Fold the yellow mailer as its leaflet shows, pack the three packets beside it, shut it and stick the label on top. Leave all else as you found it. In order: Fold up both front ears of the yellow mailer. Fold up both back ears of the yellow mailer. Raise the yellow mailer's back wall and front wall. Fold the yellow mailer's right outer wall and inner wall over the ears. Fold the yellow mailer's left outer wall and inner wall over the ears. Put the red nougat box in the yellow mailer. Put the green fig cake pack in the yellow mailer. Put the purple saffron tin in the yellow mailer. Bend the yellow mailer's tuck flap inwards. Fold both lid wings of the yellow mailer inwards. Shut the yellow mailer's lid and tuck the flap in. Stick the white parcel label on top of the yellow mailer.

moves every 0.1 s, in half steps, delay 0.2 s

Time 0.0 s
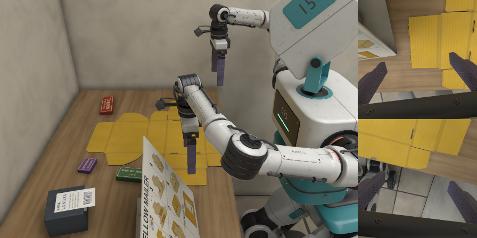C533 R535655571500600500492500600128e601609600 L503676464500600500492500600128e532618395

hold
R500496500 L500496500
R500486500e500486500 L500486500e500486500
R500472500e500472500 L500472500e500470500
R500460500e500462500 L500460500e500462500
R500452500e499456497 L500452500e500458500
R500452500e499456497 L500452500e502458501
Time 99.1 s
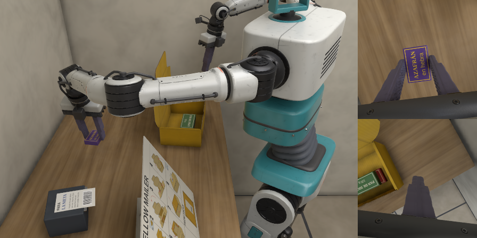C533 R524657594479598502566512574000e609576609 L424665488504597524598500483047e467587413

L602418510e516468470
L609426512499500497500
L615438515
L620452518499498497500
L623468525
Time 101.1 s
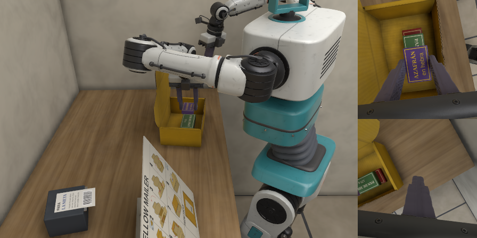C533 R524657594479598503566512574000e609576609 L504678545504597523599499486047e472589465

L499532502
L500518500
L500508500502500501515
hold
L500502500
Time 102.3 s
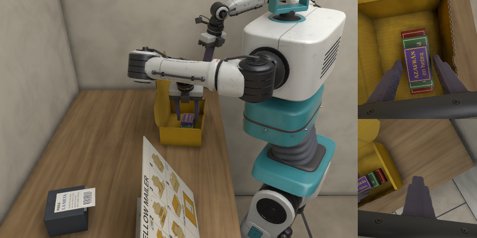C533 R524657594479598502566512574000e609576609 L503689546503597524599500486062e472594466

R433446441504472500500 L498436499e499458495
R430440434503470499500 L501432491500500500482
R430436434503468499500e420462473 L509438454504500498500
R429432432504470500500 L513454412509500496500
R432430431503474502500 L499464390509498496500
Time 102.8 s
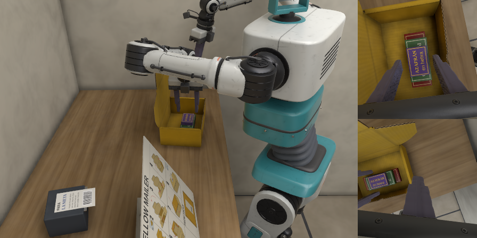C533 R509644580479598501547509588000e591568604 L504674544503597525599500486062e470584460

R435428433502476501500 L480468383
R436426436502478501500 L460468385501500498500
R436428436503480502500 L446468388501502498500e507490345
R435442442507482504500 L435468395502500497500e525494347
R436460455511484504500e445476444 L423468407501500498500e536504358
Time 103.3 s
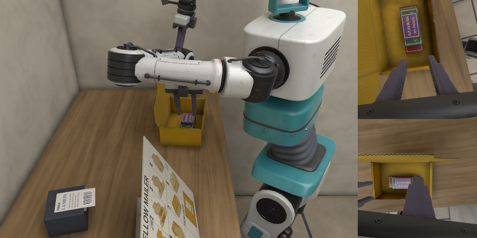C533 R492627563479598499526507596000e575562595 L501665516505595531599499487044e465580431

R455494473510490503500 L412468433503500499500e538510394
R474522489507494504500 L410468460504500498500
R489522498 L421474487504500498500
R497508501 L440482506504500498500
L468492506
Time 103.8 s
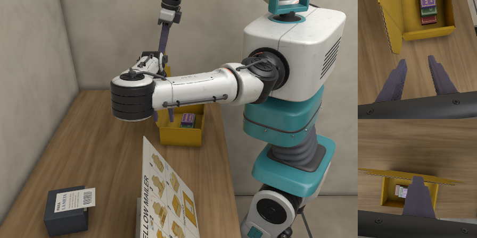C533 R479620552477597503514500599000e562558583 L480656495507593535599498487044e474581397

L489498503
hold
hold
R500508500
R500516500
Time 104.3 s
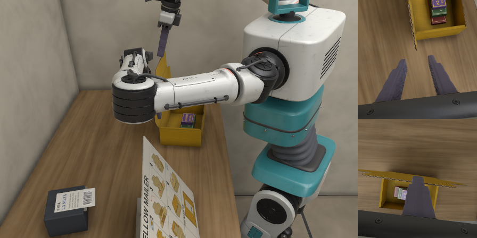C533 R478621552476597503514500599000e562558583 L472653495508593536599497487044e475581397

R505514499
R513508498
R520508498
R525512497
R533514496 L499500502
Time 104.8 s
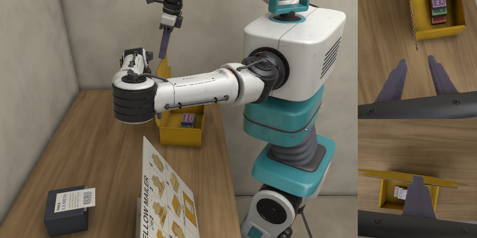C533 R481623552475597503514500599000e564559585 L472653495508593537599497487044e475581397

R538518495
R541522494
R538528495
R535536496501500503500
R535544496500500507500e530504523
